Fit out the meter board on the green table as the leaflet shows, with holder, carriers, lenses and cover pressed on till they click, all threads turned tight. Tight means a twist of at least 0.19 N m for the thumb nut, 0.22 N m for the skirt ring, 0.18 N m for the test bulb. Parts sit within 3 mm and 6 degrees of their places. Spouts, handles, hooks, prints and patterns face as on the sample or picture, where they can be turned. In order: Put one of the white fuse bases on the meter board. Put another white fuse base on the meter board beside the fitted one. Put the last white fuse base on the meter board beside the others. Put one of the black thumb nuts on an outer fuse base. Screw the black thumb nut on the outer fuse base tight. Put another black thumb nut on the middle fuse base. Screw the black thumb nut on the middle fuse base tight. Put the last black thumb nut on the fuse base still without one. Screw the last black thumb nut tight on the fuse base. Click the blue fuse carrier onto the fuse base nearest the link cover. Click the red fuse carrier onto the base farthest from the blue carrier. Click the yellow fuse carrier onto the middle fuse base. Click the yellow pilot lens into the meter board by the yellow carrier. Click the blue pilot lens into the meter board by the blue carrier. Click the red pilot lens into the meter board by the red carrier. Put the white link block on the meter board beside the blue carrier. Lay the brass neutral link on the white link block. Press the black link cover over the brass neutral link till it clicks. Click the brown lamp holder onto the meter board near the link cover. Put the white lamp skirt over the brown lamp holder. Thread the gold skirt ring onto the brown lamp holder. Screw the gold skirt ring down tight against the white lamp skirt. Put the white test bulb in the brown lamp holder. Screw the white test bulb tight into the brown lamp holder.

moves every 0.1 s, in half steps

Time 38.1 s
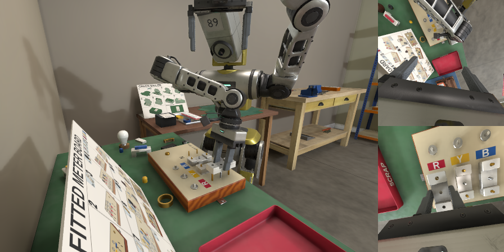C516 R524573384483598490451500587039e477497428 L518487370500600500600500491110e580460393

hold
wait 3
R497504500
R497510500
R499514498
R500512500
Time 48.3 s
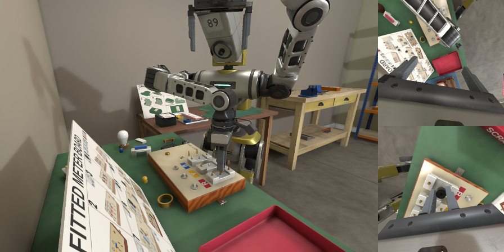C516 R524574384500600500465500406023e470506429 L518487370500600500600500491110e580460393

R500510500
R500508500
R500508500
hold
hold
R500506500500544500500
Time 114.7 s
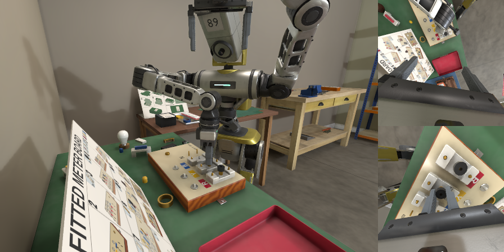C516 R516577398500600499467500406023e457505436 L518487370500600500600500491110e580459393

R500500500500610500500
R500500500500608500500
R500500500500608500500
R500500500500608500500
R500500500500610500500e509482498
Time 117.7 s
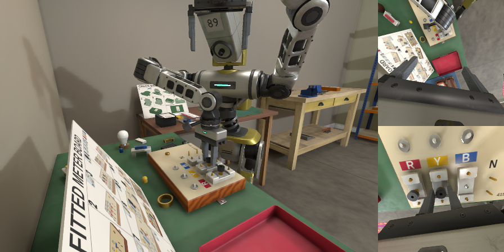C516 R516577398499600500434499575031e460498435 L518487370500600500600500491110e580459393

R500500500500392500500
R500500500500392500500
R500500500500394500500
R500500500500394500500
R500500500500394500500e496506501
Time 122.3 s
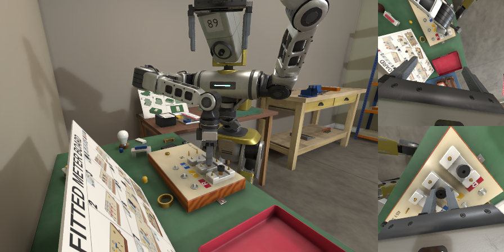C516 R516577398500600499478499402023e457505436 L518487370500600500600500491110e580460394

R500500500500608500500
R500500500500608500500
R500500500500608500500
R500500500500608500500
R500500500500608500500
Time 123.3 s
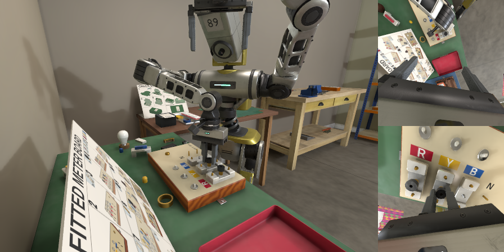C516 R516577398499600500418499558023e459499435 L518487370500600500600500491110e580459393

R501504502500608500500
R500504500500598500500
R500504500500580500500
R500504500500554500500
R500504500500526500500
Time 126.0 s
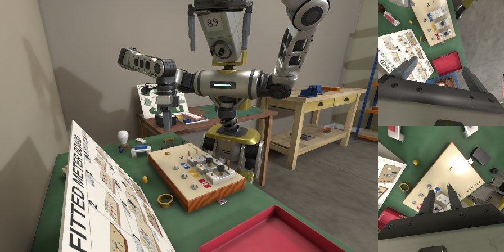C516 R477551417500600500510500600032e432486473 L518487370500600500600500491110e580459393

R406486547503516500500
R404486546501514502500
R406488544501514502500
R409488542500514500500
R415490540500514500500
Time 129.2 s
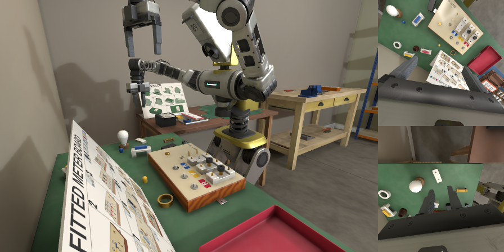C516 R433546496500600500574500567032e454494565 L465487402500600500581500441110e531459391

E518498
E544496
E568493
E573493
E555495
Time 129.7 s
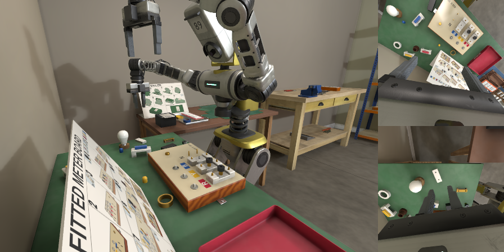C516 R433546496500600500574500567032e454494565 L465487402500600500581500441110e531459391

hold
hold
hold
hold
hold
hold
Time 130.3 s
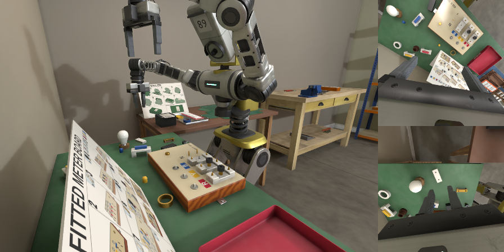C516 R433546496500600500574500567032e454494565 L465487402500600500581500441110e531459391

L505494512500506500460
L512494529500512500460
L520520550500520500460
L526554567500528500468
L529574572500532500500
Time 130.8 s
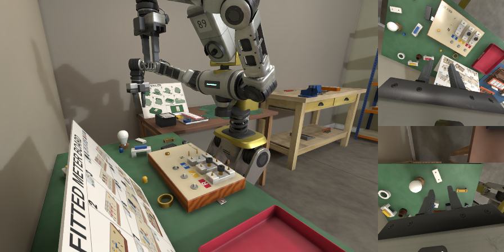C516 R433546496500600500574500567032e454494565 L470493414500600499569499428038e534459389

L528580571500530500500e509506484
L526582569501530499500e501506490
L526584569501530499500e493508493
L525584568503532500500e486512495
L525584565501532501500e480512501
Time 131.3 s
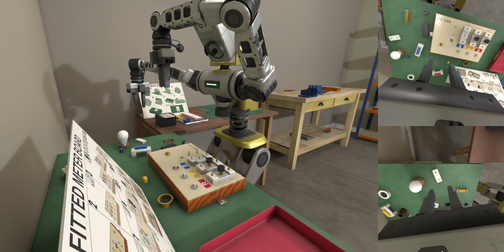C516 R433546496500600500574500567032e454494565 L477516432500600500546500411038e533461386

L525584565500530500500e472514507
L526584567500530500500e465514515
L525586565501532499500e461516519
L526586564501532499500e456516525
L525586562501530499500e454518531
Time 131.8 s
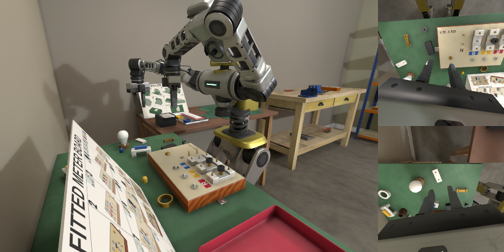C516 R433546496500600500574500567032e454494565 L484538450500600500519499402038e524465391

L525586562501530501500
L523588561501530501500
L523588561500530500500
L522590560500530500500e447530560
L522592557500532500500e451534564
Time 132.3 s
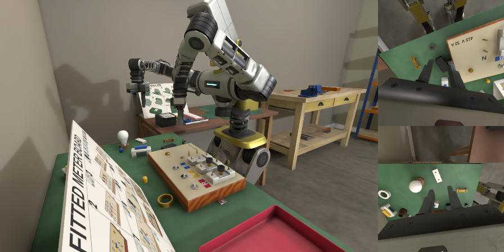C516 R433546496500600500574500567032e454494565 L490562466500600499491499400038e509472404

L520592550500532500500e454542561
L516590542500528500500e458546556
L510574525501520501500e471534541
L503554508503510500500
L499528501
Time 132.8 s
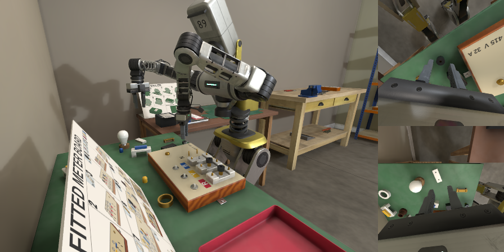C516 R433546496500600500574500567032e454494565 L493582473500600500473500404038e500482416

L500510500500500500500
L500502500
hold
hold
L499508499
L499516501e491520495
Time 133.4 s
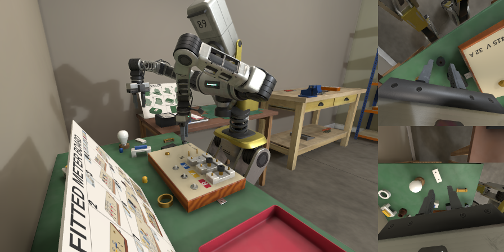C516 R433546496500600500574500567032e454494565 L493583473500600500473500404038e499483417

L499526501e485536489
L500530500e484544488
L500526500e487540491
L500518500e493524493
L500510500e497512495
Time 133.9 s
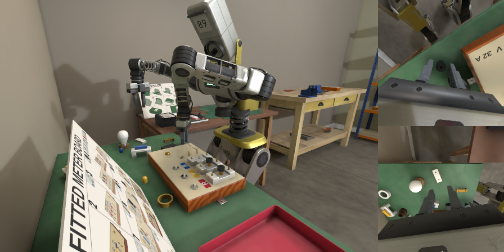C516 R433546496500600500574500567032e454494565 L493589473500600500473500404038e496492415

hold
L500500500
L500498500500502500462
hold
hold
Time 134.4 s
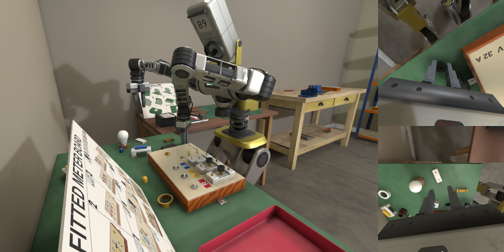C516 R433546496500600500574500567032e454494565 L493590473500600500472500404023e496493415

hold
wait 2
L499480499500496500500
L501458493500492500500
L508440470500482500500
L517432442500474500500
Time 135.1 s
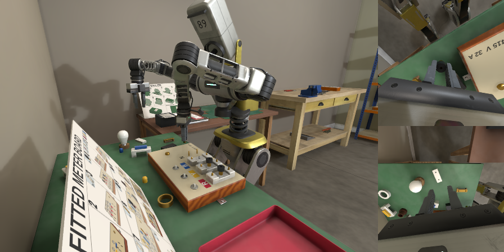C516 R433546496500600500574500567032e454494565 L493582471500600500479500402022e499488410

L521436420500468500500
L523448408500466500500
L526460402499466499500e569462411
L527466401499466499500e577468414
L526470399499466499500e586476413
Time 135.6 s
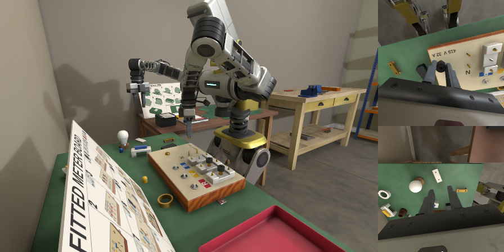C516 R433546496500600500574500567032e454494565 L500568447500600500509500400022e516477387

L526474397500468500500e597486415
L527478395500468500500
L528484396499466499500
L526502402499466499500
L522522412499470499500
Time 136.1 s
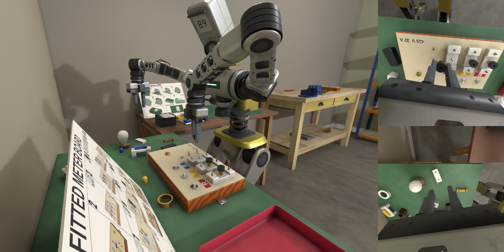C516 R434546496500600500574500567032e454494565 L507564420500600501539501408022e543478366

L515538444499480499500e542550459
L506544476499488499500e506552473
L500530494e491538486
L497514500e494522492
hold
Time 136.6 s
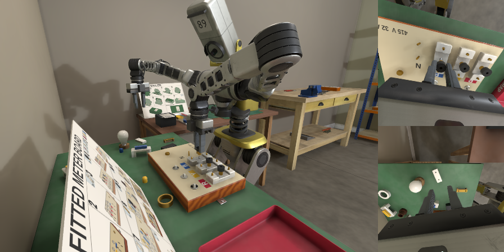C516 R433546496500600500574500567032e454494565 L509572412501600500549500413022e548488359

hold
hold
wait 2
L500506500499500501500
L501510501
L501512501
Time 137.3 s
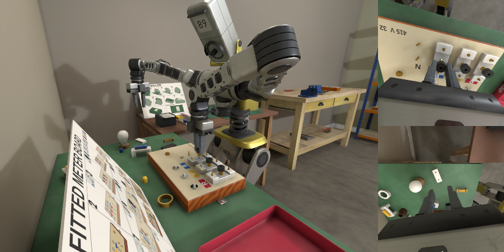C516 R433546496500600500574500567032e454494565 L509574413500600500548500413022e547489359

L499512501
L499512501
L500510500
hold
hold
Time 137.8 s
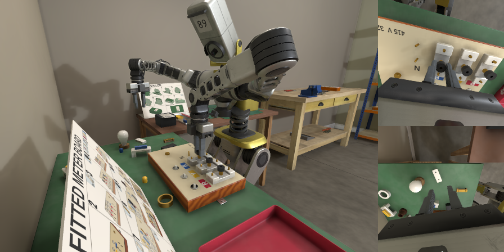C516 R433546496500600500574500567032e454494565 L509576413500600499548500413022e546490359

L500502500500536500500
L500502500500572500500
L500502500500588500500e500500500
L500502500501590499500
L500502500501592499500
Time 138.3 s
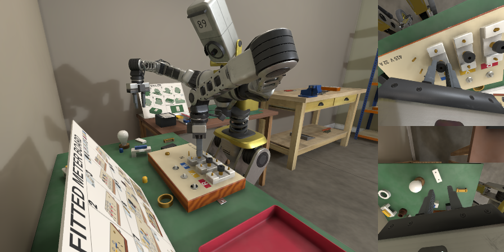C516 R433546496500600500574500567032e454494565 L509576413500600500485500401022e546491359

L500502500501592499500e500500500
L501502501500590500500
L501502501500584500500
L501502501501554499500
L501502501501522499500
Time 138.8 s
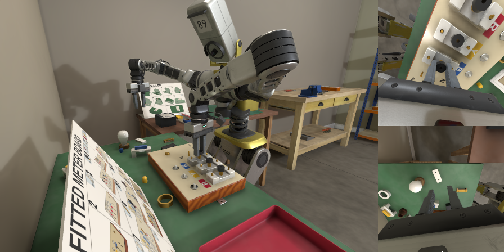C516 R433546496500600500574500567032e454494565 L508576413500600500429500430022e546491358

hold
hold
L501502501501500499510
L501502501500500500509
hold
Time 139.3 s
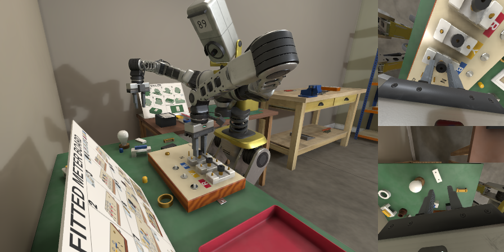C516 R433546496500600500574500567032e454494565 L509576413500600500428500430031e546491358

hold
L500500500501494499500
L499500499500458500500
L499498499500418500500e500492503
L500498500500398500500
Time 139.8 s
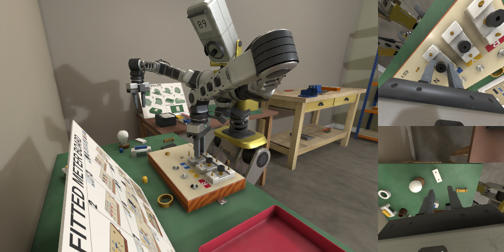C516 R433546496500600500574500567032e454494565 L509576413500600500461500408031e546491359

L499500501500394500500
L500502500499392501500
L500500500499392501500e499496501
L500500500500392500500
L500500500500394500500
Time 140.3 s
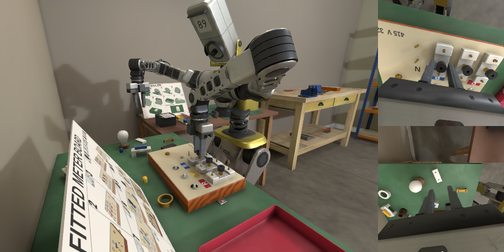C516 R433546496500600500574500567032e454494565 L508576413500600500554500416031e546491359

L500500500500394500500e499496501
L500500500499394501500
L500500500499392501500
L500500500500392500500e500498500
L500500500500394500500
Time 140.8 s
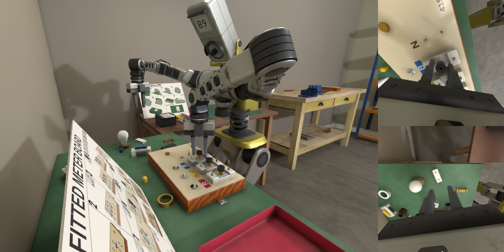C516 R433546496500600500574500567032e454494565 L508576413500600499600500498031e545490359

L500500500500394500500
L500500500499394501500e499496501
L500500500499392501500
L500500500500392500500e500494503
L500500500500394500500
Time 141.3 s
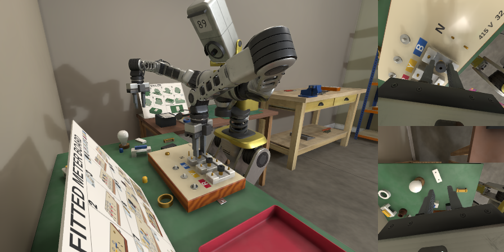C516 R433546496500600501574500567032e454494565 L508576413501600500558500581031e545490359

L500500500500394500500
L500500500500394500500e499496501
L500500500499392501500
L500500500499392501500e503516494
L501500501500394500500
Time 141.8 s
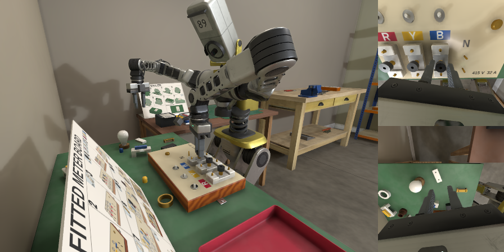C516 R433546496500600500574500567032e454494565 L509576413500600500465500594031e545490359

L500500500500394500500
L500500500500394500500
L500500500500392500500
L499500499500392500500e500494503
L500500500499394499500
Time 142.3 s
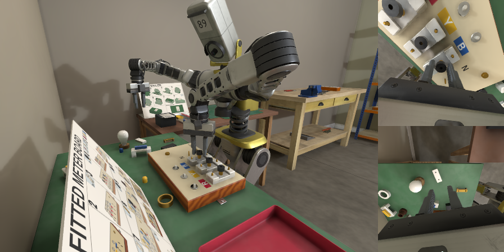C516 R433546496500600500574500567032e454494565 L508576412500600500403500524031e546492358

L500500500499394499500
L500500500500400500500
L500500500499436501500
L500500500500476500500
hold
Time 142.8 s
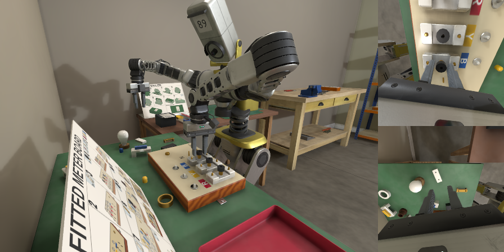C516 R433546496500600500574500567032e454494565 L508576413500600500406500467031e546492358

L500500500500500500469
hold
L500500500
hold
L500500500500508500500
L500500500500544500500e499496501
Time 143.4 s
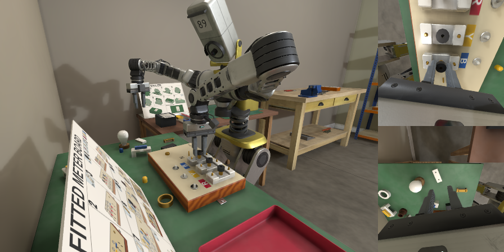C516 R433546496500600500574500567032e454494565 L508576413500600500405500469024e546492358

L500500500500582500500
L500500500500602500500
L500500500500606500500e499500501
L500500500500608500500
L500500500500608500500
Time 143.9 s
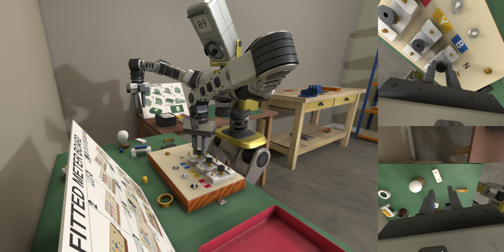C516 R433546496500600500574500567032e454494565 L508576413500600500415500552024e546492358

L500500500501606499500e497502500
L500500500501606499500
L500500500500608500500e499496501
L500500500500608500500
L500500500501606499500
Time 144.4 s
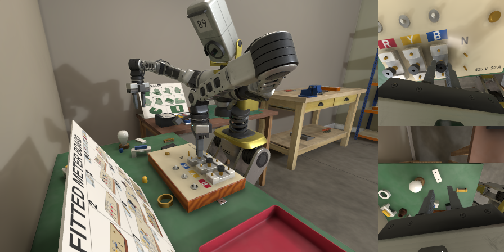C516 R433546496500600500574500567032e454494565 L508576413500600499496501600024e546492358

L500500500501606499500e500500500
L500500500501608499500
L500500500501608499500
L500500500501606499500e500500500
L500500500501606499500
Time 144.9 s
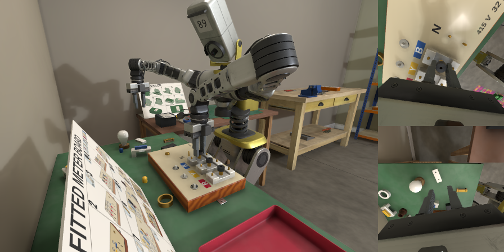C516 R433546496500600500574500567032e454494565 L508576413500600499580501560024e546493358

L500500500501606499500
L500500500501608499500e499502501
L500500500500608497500
L500500500500606497500
L500500500500606497500e499498501
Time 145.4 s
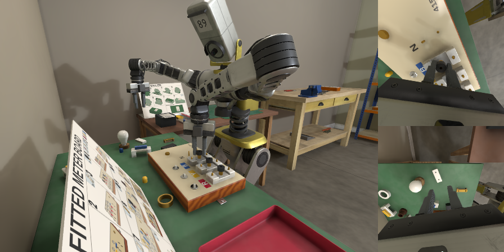C516 R433546496500600500574500567032e454494565 L508576413499600500595500468024e546493358

L500500500501608499500
L500500500500608497500e497498500
L500500500499606499500
L500500500500606500500e499498501
L500500500500608500500
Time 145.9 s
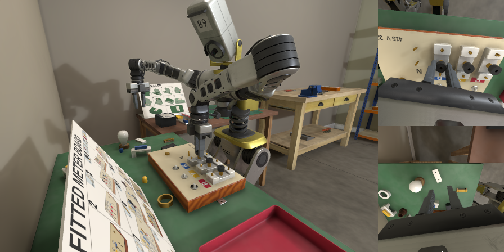C516 R433546496500600500574500567032e454494565 L508576413499600500526500404024e546493358

L500500500499608499500
L500500500500606500500e500496503
L500500500500606500500
L500500500499600499500
L500500500500564500500
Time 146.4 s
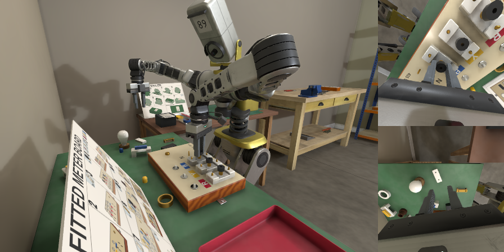C516 R433546496500600500574500567032e454494565 L508576413500600500436500423024e546493358

L500500500500526500500
hold
hold
L500500500500498500510
L500500500500498500508
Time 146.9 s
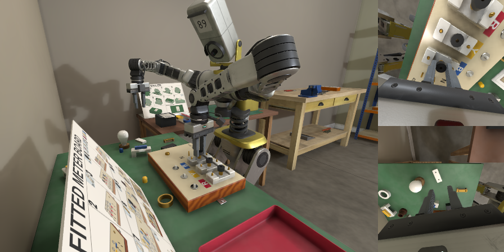C516 R433546496500600500574500567032e454494565 L508576413500600500428500430034e547494358

hold
hold
L500500500500494500500
L500500500500458500500
L500500500500418500500e497494503
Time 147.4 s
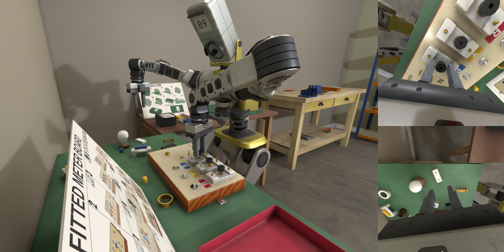C516 R433546496500600500574500567032e454494565 L508576413500600500444500417032e547494357

L500500500500398500500
L500500500500394500500
L500500500500392500500
L500500500500392500500e497496503
L500500500500394500500
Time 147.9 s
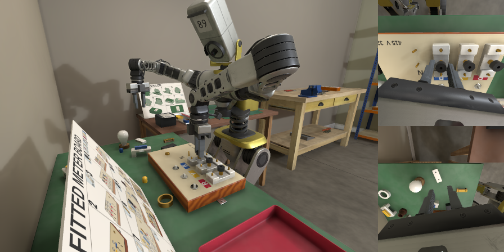C516 R433546496500600500574500567032e454494565 L508576413500600500537500407032e546493358

L500500500500394500500
L500500500500392500500e499498501
L500500500500392500500
L500500500500394500500
L500500500500394500500e499496501
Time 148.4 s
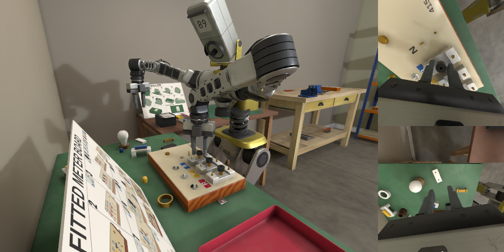C516 R433546496500600500574500567032e454494565 L508576413500600500598500478032e546493358

L500500500499394501500
L500500500497392500500
L500500500500392500500
L500500500500394500500e500498500
L500500500500394500500
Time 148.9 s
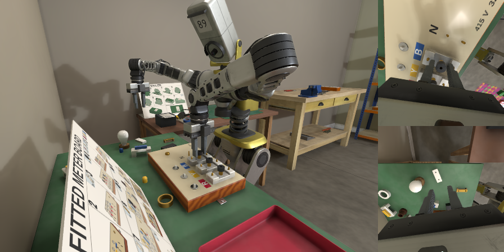C516 R433546496500600500574500567032e454494565 L508576413500600499573500568032e546493358

L500500500500394500500
L500500500500392500500e500498500
L500500500499392501500
L500500500499394501500
L501500501500394500500e501498501
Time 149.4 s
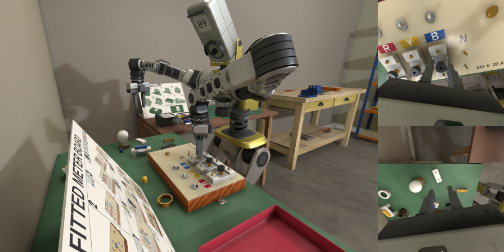C516 R433546496500600500574500567032e454494565 L508576413500600500484500599032e546493358

L500500500500394500500
L500500500500394500500
L500500500500392500500e499496501
L500500500500392500500
L500500500499394499500
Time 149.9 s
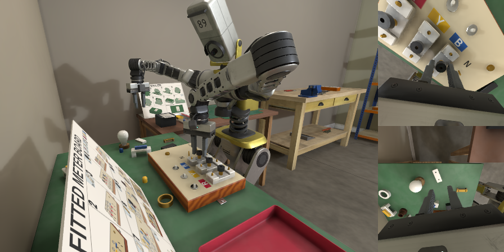C516 R433546496500600500574500567032e454494565 L509576413500600500409500542032e546492358

L500500500499394499500
L500500500499392501500e500496503
L500500500499400501500
L500500500500436500500
hold
